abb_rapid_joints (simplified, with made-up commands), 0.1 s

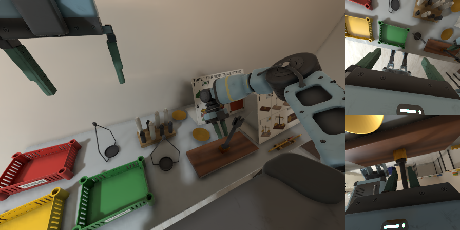R joints -49 142 31 73 136 -100 12, 411 -401 108, -76 0 -65, 0 -100 -1, 27. L joints 140 13 -72 81 -66 115 -102, 431 36 456, 0 0 -100, 0 -100 0, 110. Torso joints 433. Base. Camera 177 -33 552, 69 -29 -66, -39 -92 0
T_ROB_R: MoveAbsJ [-49.4,141.8,31.4,73.1,135.6,-99.6,12.1], v10, fine, tool0;
T_ROB_R: g_MoveTo 27.4;
T_ROB_L: MoveAbsJ [139.8,12.7,-72.3,81.5,-65.8,115.2,-101.7], v10, fine, tool0;
T_ROB_L: g_MoveTo 110.0;
Set_torso [433.3];
Set_base [0.0,0.0,0.0];

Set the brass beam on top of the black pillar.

T_ROB_R: MoveAbsJ [-47.2,139.7,31.7,72.6,131.4,-99.5,4.7], v150, fine, tool0;
T_ROB_R: g_MoveTo 23.2;
T_ROB_L: MoveAbsJ [139.9,12.7,-72.3,81.5,-65.7,115.2,-101.7], v10, fine, tool0;
Set_base [0.1,0.1,0.0];
